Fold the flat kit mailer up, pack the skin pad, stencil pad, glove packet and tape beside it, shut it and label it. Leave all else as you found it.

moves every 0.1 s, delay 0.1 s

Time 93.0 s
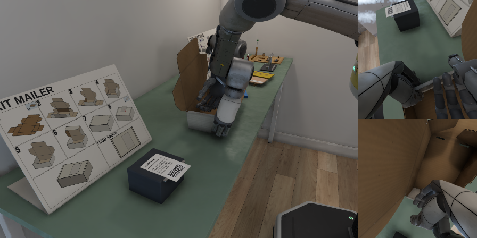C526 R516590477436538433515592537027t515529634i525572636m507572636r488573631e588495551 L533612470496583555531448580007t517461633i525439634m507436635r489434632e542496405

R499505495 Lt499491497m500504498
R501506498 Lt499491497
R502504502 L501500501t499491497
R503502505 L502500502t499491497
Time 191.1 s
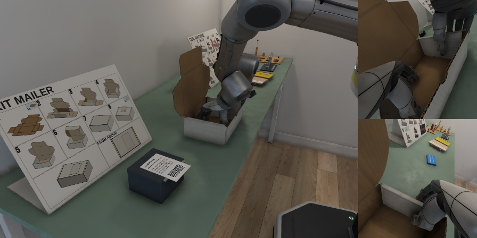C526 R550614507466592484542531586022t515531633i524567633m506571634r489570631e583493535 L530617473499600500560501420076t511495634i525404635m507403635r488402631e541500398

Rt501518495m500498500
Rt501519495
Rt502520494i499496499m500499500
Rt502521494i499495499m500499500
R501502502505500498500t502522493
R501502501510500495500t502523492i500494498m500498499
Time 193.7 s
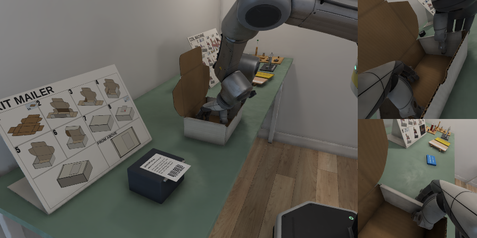C526 R550614507466593486542528586011t516537632i524563633m507565632r489565631e583494535 L530617473499600500560501420076t511495634i525404635m507403635r488402631e541500398

R499503499516500492500t501528487r500499500
R500503501508500496500t501527488i499487495m499497499r500498499
R501503504497500501500t501526489m499496498
R502503506490500505500t501527489i498482493m500492498r500494498
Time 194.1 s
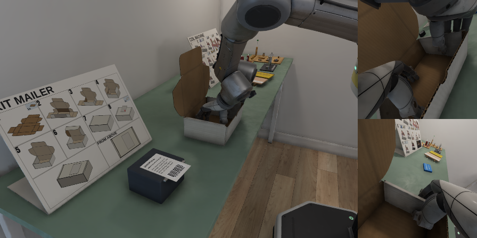C526 R550614506473596501543511589005t518543630i524563633m506565633r489565630e580497524 L530617473500600500560501420076t511495634i525404635m507402635r488402631e541500399

R502502505488501506500t500523491i498483493m500492498r500497499
R502502504488500506500t500526489r500498500e507494524
R501502503488500505500t501529487i498484494m500493498e507496523
R501501502491500504500t501530486
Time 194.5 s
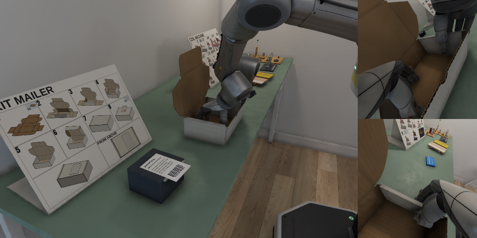C526 R550614507465593486542529586005t517540632i525560632m506562633r489563630e583494533 L530617473499600500560501420076t511496634i525404635m507403635r488402631e541500398

Rt501531486i497485494r500498500
Rt501532486
Rt501532485
Rt501532485r500497499
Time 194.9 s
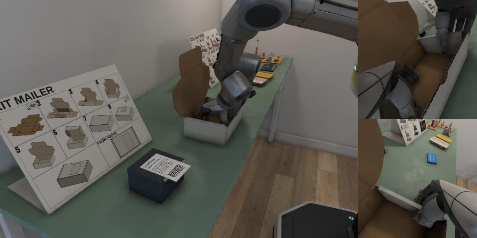C526 R550614507463591481541534584006t517540633i525560633m507563633r489563631e584493537 L530617473499600500560501420076t511496634i525404635m507403635r488402631e541500398

Rt500531485
Rt500531485
R499502500503500498500t500531485
R499503499508500495500t500531485
R498503498512500494500t500531485
R498504497512500494500t499527488i498487494m499495498
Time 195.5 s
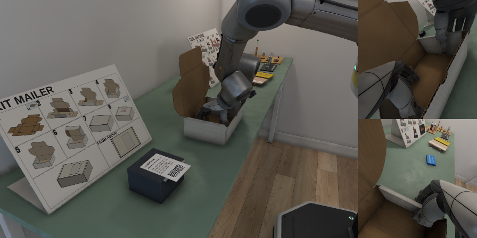C526 R550614507465592484542530586005t517540633i524560633m507562633r489563630e583494534 L530617473499600500560501420076t511496634i525404635m507403635r488402631e541500398

R499504498509500496500t499511496i499494498m500498499r500499500
Rt500499500i500499500m501500500r500501500
Rt500498501i500500499m500501500
Rt500499500i500501500m500501500r500501500
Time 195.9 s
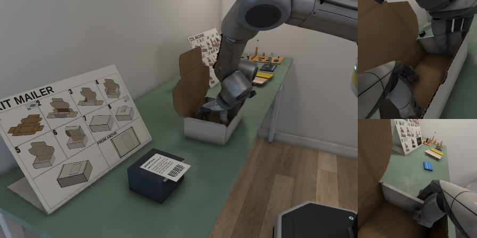C526 R550614507471596498544515589006t517539632i525561634m507562633r489563631e581496526 L530617473499600500560501420076t511495634i525404635m507403635r488402631e541500398

Rt500499500m500501500r500502500
Rt500498500i500502500m500503500r500503500
Rt499493500i500507500m500506500r500507500
Ri500510501m500507501
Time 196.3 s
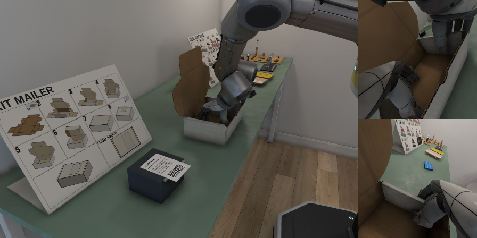C526 R550615507471596498544515589011t516537633i525563634m507564633r489565630e581497526 L530617474499600500560501420076t511496634i525405635m507403635r488402631e541500398

Rt499495501i500507502m500505502r500505501
R500498500
R498486501499499498500t500499501m500501501
R497469502497499496500
